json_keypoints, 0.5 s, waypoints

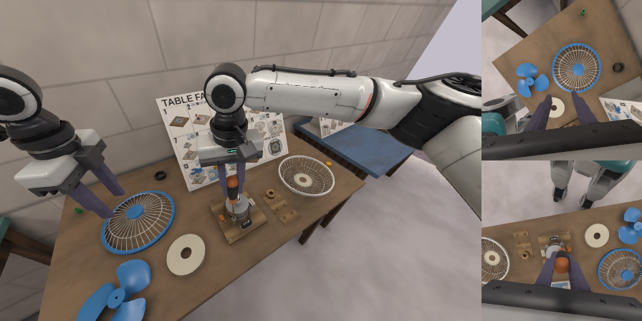R 415 9 220, 1 0 -100, -19 98 0, 29. L 380 300 229, 0 0 -100, 100 8 0, 50. Base. Camera 153 -3 567, 73 -3 -68, -4 -100 0
{"right": {"points": [414.0, 8.9, 340.2, 419.5, -14.5, 220.1, 410.2, 33.2, 220.3]}, "left": {"points": [380.2, 300.1, 348.9, 415.0, 302.6, 228.9, 344.9, 296.6, 229.0]}, "base": [0.0, 0.0, 0.000]}

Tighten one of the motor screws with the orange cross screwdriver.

{"right": {"points": [412.9, 9.3, 338.1, 405.5, 2.8, 218.1, 420.6, 15.9, 218.1]}, "left": {"points": [380.4, 300.1, 348.9, 415.2, 302.5, 228.8, 345.1, 296.6, 229.0]}}
